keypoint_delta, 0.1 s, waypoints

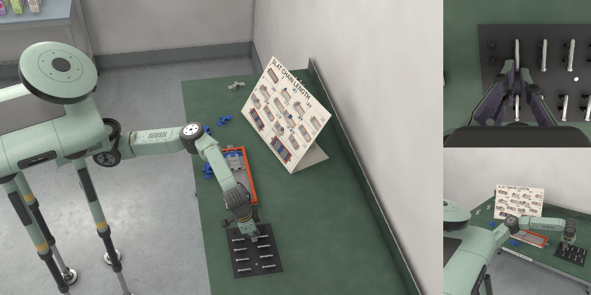R 105 1440 917, 27 96 4, 14 0 -99, 8. Base. Camera 2349, 0 73 68, 100 1 0

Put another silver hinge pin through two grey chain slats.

R499479501503500492501500506 B500500500
